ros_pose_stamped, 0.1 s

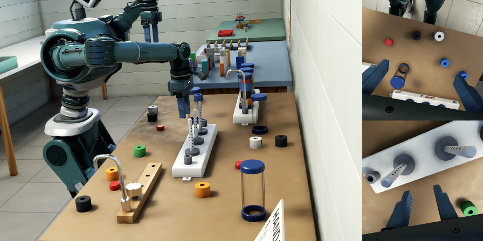R 440 -212 119, 1 1 -100, -12 -99 -1, 38. L 267 109 317, 0 0 -100, 0 100 0, 110. Base. Camera 753 -1750 588, -20 93 -30, 98 18 -8
right_pose: {position: {x: 0.4402, y: -0.2121, z: 0.1193}, orientation: {x: -0.998, y: 0.062, z: -0.007, w: 0.005}}
right_gripper: {position: 0.0377}
left_pose: {position: {x: 0.2670, y: 0.1093, z: 0.3172}, orientation: {x: -0.001, y: 1.000, z: -0.001, w: 0.001}}
left_gripper: {position: 0.1100}
base: {forward: 0.0000, left: 0.0000, turn_left: 0.000}

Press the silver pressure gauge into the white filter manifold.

right_pose: {position: {x: 0.4034, y: -0.2359, z: 0.1503}, orientation: {x: -1.000, y: 0.001, z: -0.006, w: 0.005}}
right_gripper: {position: 0.0406}
left_pose: {position: {x: 0.2671, y: 0.1094, z: 0.3171}, orientation: {x: -0.001, y: 1.000, z: -0.001, w: 0.001}}
